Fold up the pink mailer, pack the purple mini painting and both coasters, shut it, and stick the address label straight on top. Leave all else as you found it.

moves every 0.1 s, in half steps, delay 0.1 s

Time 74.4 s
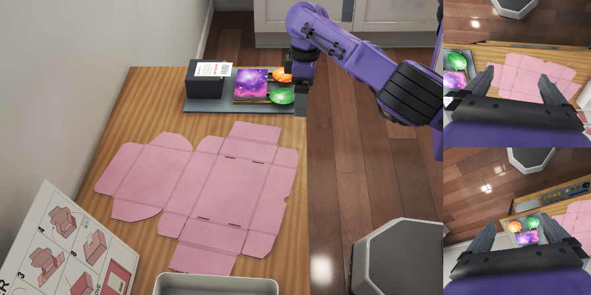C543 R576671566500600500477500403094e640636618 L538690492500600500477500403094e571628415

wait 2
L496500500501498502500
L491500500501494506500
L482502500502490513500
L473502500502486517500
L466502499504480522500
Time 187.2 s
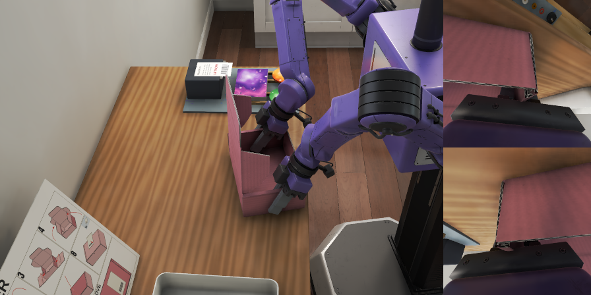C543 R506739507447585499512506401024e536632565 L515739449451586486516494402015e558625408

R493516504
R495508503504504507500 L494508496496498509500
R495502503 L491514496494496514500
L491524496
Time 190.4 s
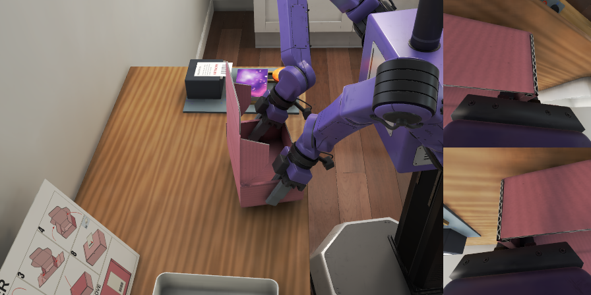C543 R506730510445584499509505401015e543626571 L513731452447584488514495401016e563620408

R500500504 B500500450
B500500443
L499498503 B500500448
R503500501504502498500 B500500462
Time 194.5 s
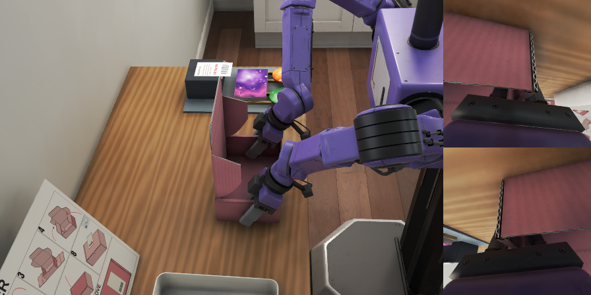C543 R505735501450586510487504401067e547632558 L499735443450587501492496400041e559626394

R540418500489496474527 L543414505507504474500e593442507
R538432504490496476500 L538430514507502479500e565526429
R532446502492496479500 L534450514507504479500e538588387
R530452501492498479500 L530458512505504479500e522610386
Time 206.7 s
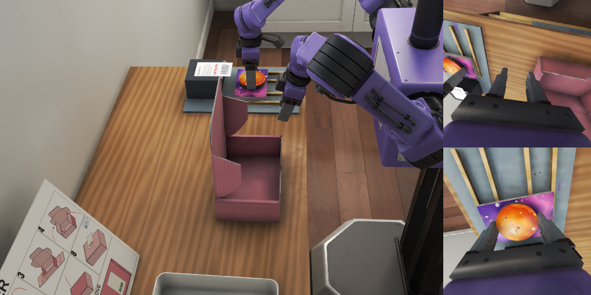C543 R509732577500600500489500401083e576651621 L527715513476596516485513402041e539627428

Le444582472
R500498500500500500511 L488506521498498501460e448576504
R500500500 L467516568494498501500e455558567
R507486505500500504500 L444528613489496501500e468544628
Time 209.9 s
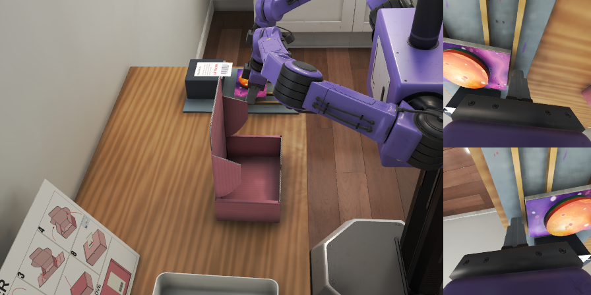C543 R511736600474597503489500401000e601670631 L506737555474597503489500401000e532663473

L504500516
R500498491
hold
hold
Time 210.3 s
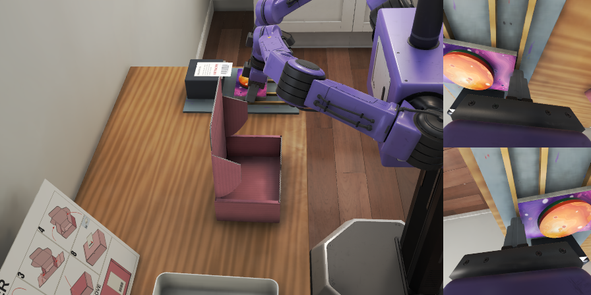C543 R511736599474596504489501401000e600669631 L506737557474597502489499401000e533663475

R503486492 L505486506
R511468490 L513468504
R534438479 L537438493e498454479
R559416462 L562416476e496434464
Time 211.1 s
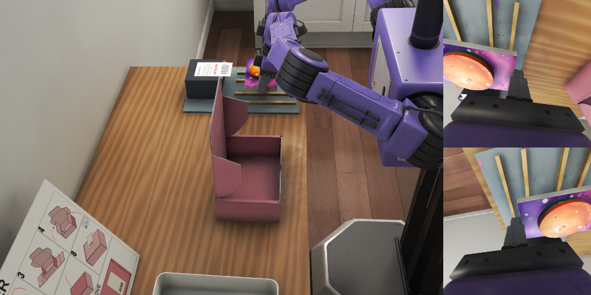C543 R521721589474596505489502401000e604672631 L516722547473596502489499401000e531648462

R511478352 L513476366e483462368
R509480348 L512478362e492468363
R509482348e398374435 L513480360e500476361
R509482348e397388419 L510482359e510482359
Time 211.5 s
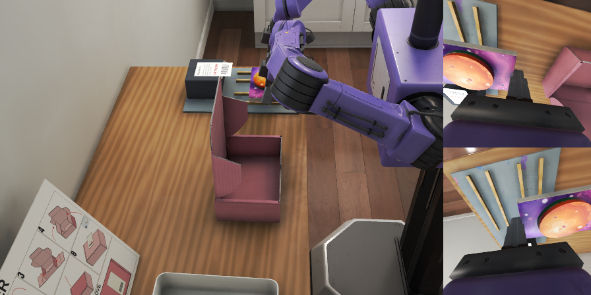C543 R522717567474596505489502401000e589649625 L518718525473596503489500401000e529642440

R502488347e395402405 L505486359e518494357
R497492347e396414391 L498490358e526504355
R492496345e400430380 L494494358e535516355
R490496346e408444374 L491496357e547524353
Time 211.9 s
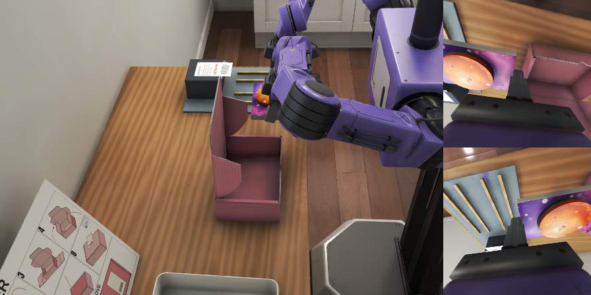C543 R522716543474597505489502401000e571633608 L518716501474596503489500401000e532642415

R490496346e417458369 L492498359e560534356
R490496346e427468367 L492498359e573542359
R490496346e436480367 L492498359500498500500e584552364
R488496347e445490367 L489498358e597560371
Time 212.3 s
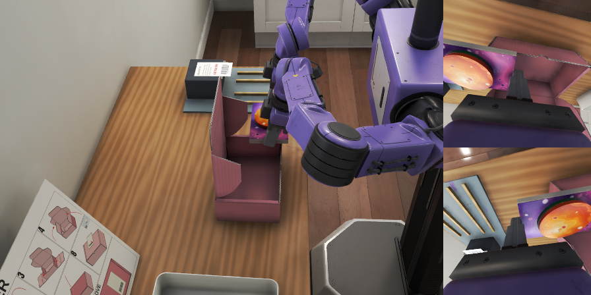C543 R520716519475597505489502401000e558627586 L515716477474596503489500401000e543648391

R479498350e450504368 L480500360e602568386
R470500359e457514378 L471502371e597568407
R473500397 L475502410
hold
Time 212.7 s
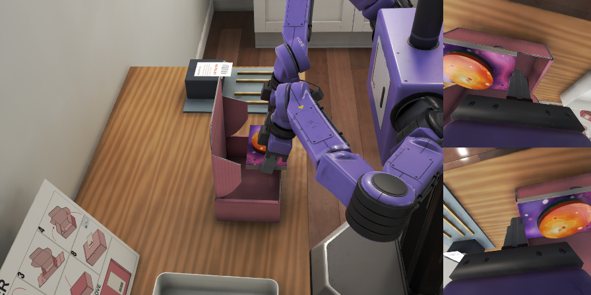C543 R515716495475597505489502401000e551628566 L511716453473596503489500401000e558659375

L496500488
R498496492
hold
hold
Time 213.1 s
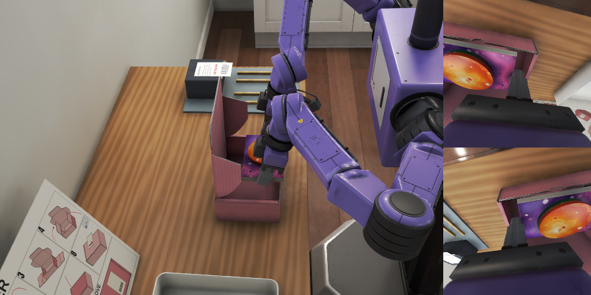C543 R515716493474597504489501401000e550628564 L510716451473596502490499401000e560660373

hold
L503498505
hold
R491504496 L493506508
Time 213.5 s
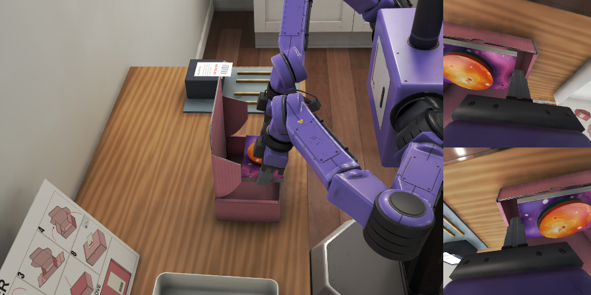C543 R514716492474597504489501401000e550628564 L510716450473596502490499401000e560660373

R470522497 L473524509
R457546499 L461546511
R459568498e468542489 L462568510
R474582497e468546485 L478584509
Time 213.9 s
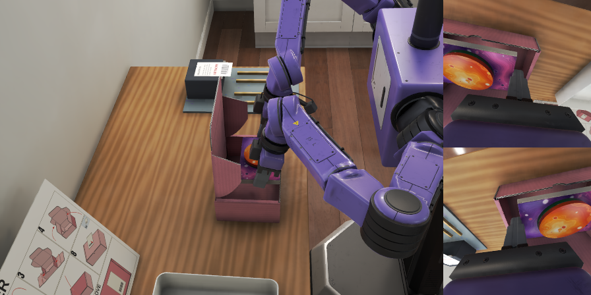C543 R510721493475597504489501401000e547632563 L506721451474596502490499401000e556661375

R488590495e470544481 L492592506
R497582495e477538480 L501584506
R501560493e483528484 L503562505
R500540496 L504542507
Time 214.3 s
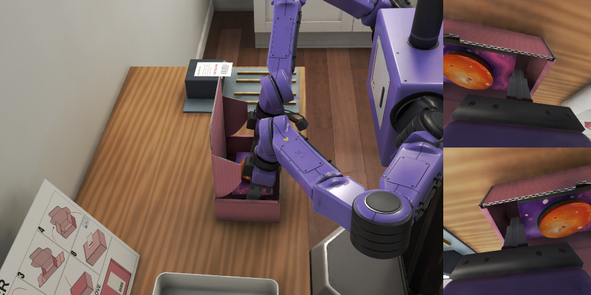C543 R508735493475597504489501401000e542639560 L503735451474596502490499401000e553665377

R500526496 L504528507
R500518496 L504520507
R501510493
R501504497 L501504502
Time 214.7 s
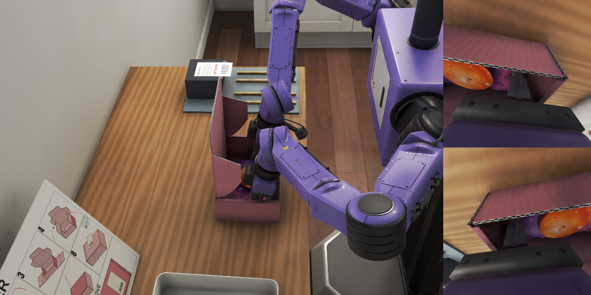C543 R508740493474597504489501401000e541641559 L503740451473596502490499401000e552666377

R500498504 L502500495
R503490510498498501500 L504492491
R506472508 L508472489
R515448504 L514448493
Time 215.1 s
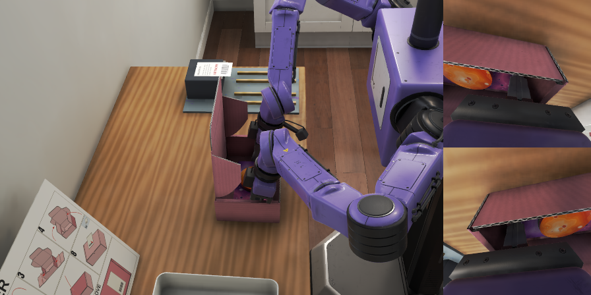C543 R508740494474596503490500401000e542640560 L504740450474596503490500401000e554666376

R522422500e525460523 L522422496
R530404501e532452529 L530406496
R537396502e538450530 L536398496
R534410501e535456525 L536410496
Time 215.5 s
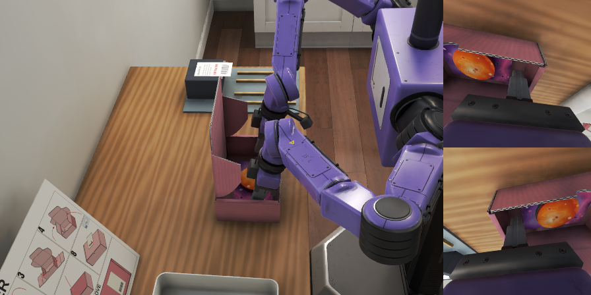C543 R512725494473596502490500400000e547632564 L508725449473596503490500401000e559663373

R525442501 L525442496
hold
hold
hold
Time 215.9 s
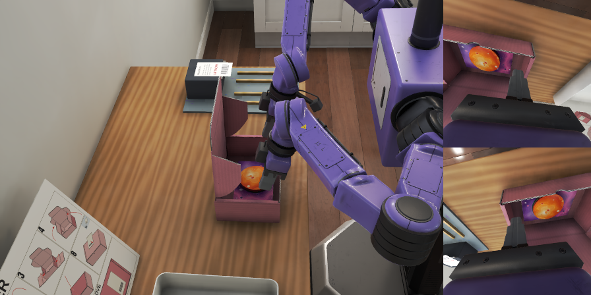C543 R516718494473596503490500400000e550629566 L511718449473596503490500401000e562662372

hold
hold
hold
hold
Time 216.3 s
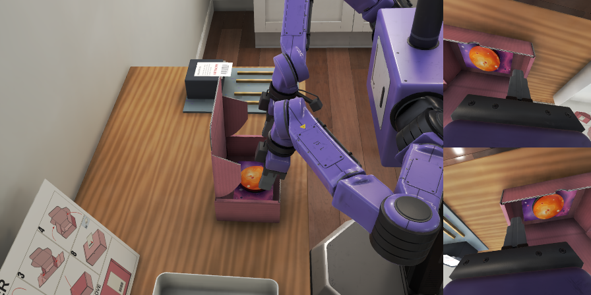C543 R516718494474596503490500400000e550629566 L511718449474596503490500401000e562662372

L502498499
L502498499
hold
hold
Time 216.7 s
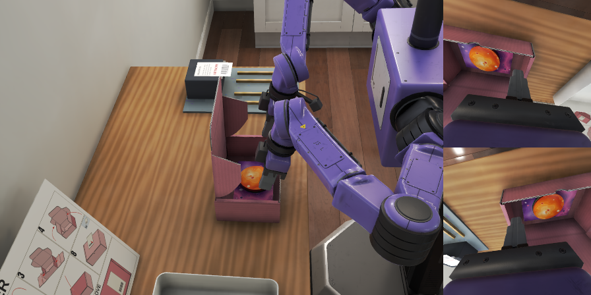C543 R515718494474596503490500400000e550629566 L511718449474596503490500401000e562662372

hold
R502498508498476501500 L510462515493526499540
R505496515496450504500 L519424529487552500500e487470513
R509494522494430505500 L517390543481572498500e473452527
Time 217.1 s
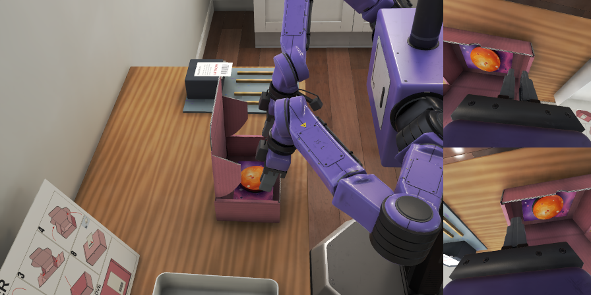C543 R516717495473596499501499400000e550629569 L512713450474597503479497402040e562660373

R511494526493424508500 L507382550479578499500
R508494525493422508500e499550597 L493378553479580499500
R507496523495422507500e501556596 L485380550481582498500
R507496523495422507500e504564592 L480380550481582498500
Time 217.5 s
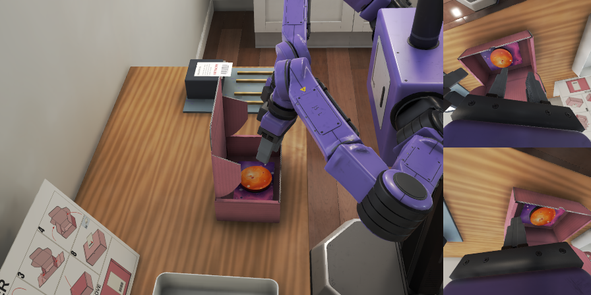C543 R517716499473595483543497410000e550637585 L512694458476597503439487422040e556650379

R506498521495422507500e506566584 L477382552479582499500
R502504517493422508500 L466392557479582499500
R495514512493422508500 L450406561479582499500
R490518507493422508500 L430424566481582498500e436470586
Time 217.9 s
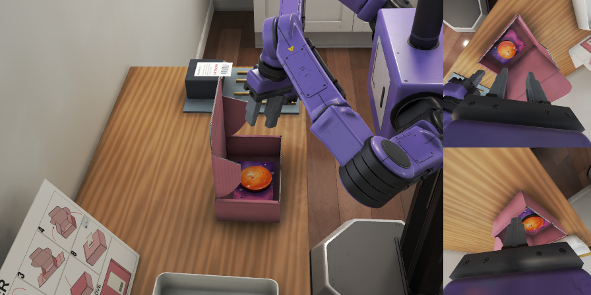C543 R518717502479593469578497437000e551648598 L507675467478598503410481460040e549641389

R487522506495422507500e496572536 L413442568481578498500e430484593
R487522504495422507500e494572528 L398466564484570499500e428502594
R487524506495426507500 L395490554487558500500e436514586
R491524504496446504500 L418522537492538502500e452528555
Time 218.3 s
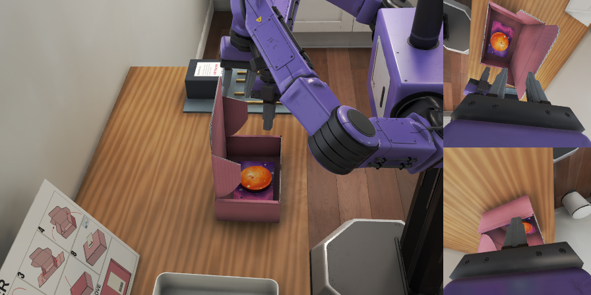C543 R516720503492591460597499477000e550659603 L492668478481598502402481502040e538640405

R495524503 L451548518e467534523
R499526498 L476564505e479538499
R501524497 L488566499e486536489
R502520499 L495548498e491526491
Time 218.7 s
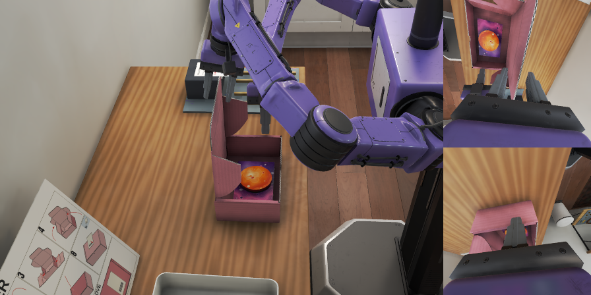C543 R515725503496591458599500490000e549664603 L486676480480598502403480510040e534645407

hold
R501510502500500500500 L498510501
hold
hold
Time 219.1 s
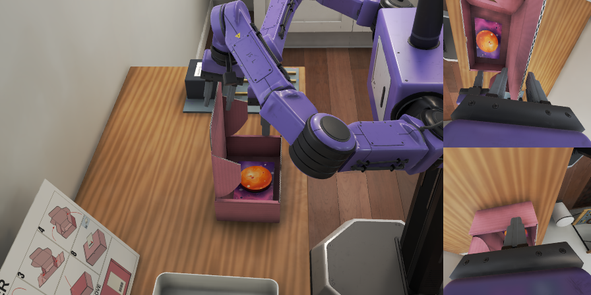C543 R515725503495590457599500490000e549664603 L486680480480598502403480510040e533647406

hold
hold
hold
L496500500
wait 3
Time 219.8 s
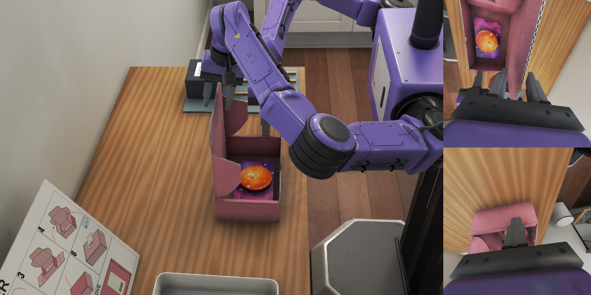C543 R515725503495590457599500490000e549664604 L485680480480598502403480510040e533647407

hold
L500502500500500500460
hold
hold
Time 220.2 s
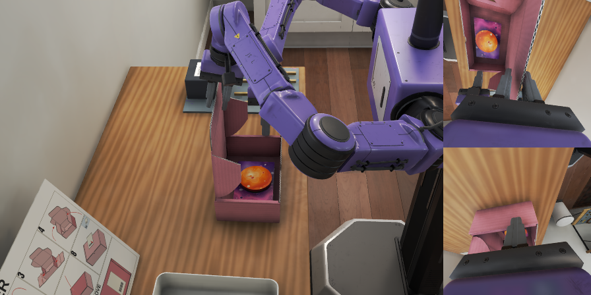C543 R515725503495590457599500490000e549664604 L485680480480598502403480510007e533647406

L498500501
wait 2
L501500502501500511500
L509502500503500528500
L511506499504500547500
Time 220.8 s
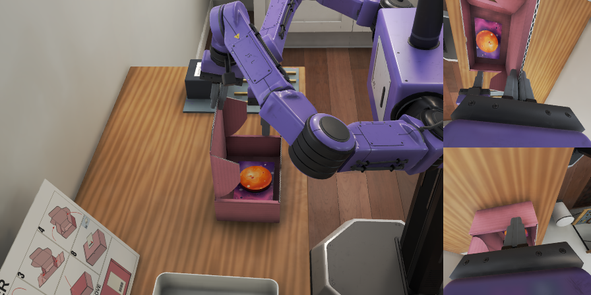C543 R515725503495590457599500490000e549664604 L486680480478598502403478510007e534647405

L506508499505500560500e521526447
L498512501505500569500e518534451
L491514500504500572500e515538454
L489518501505500573500e513538460
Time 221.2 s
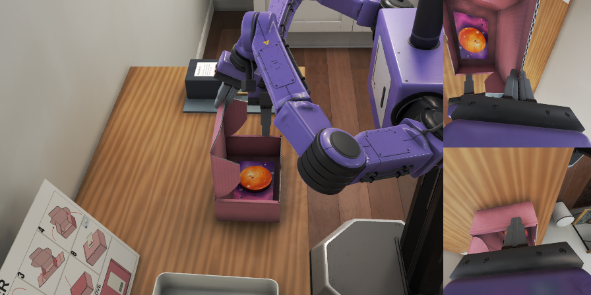C543 R515725503495590457599500490000e550664604 L487681480448585505415447508007e537652397

L487520502505500573500e510538466
L487522502507500572500e505542475
L487524502506500571500e499548480
L485524501506500571500e494554487
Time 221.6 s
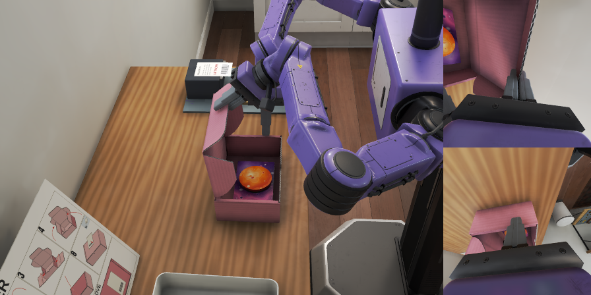C543 R515725503495590457599500490000e549664604 L485683480417556508444417506007e538658392

L485524501506500571500e489556496
L487522502505500560500e487550502
hold
L496508502502502517500
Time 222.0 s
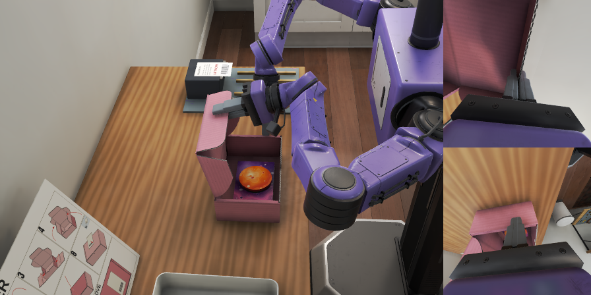C543 R515725503495590457599500490000e549664604 L483686480402519509481402502007e536666392

hold
L498504501
hold
hold
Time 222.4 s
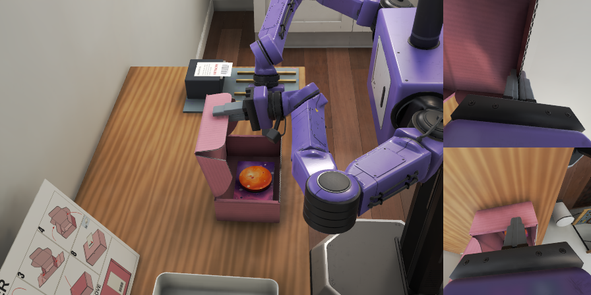C543 R515725503495590457599500490000e549664604 L483687480402517510483401502007e536667392

L525488496497500472540
L551472495495500445540
L555454495492500421540
L543446496492500412512e515426508
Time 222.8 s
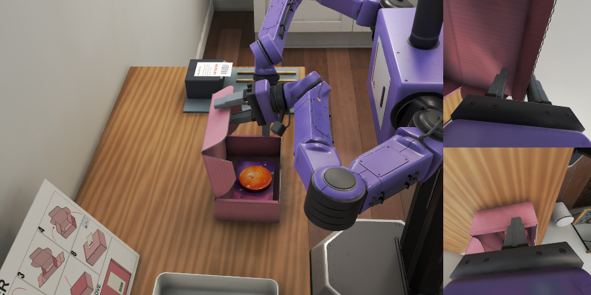C543 R515725503495590457599500490000e549664604 L489683479408539508461408504048e538660391

L520440499493500410500e506432521
L505438502493502410500e496436538
L491440504493502410500e487438554
L481444507493502410500e478442572
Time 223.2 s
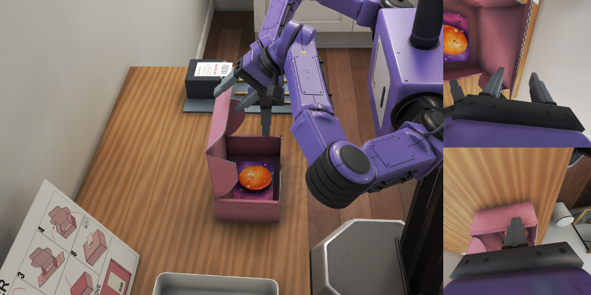C543 R515725503495590457599500490000e549664604 L491674479438579505422438508054e539649396

L466460508494500411500e470450589
L457474508494500416500e468460597
L462486505497500441500e476474577
hold
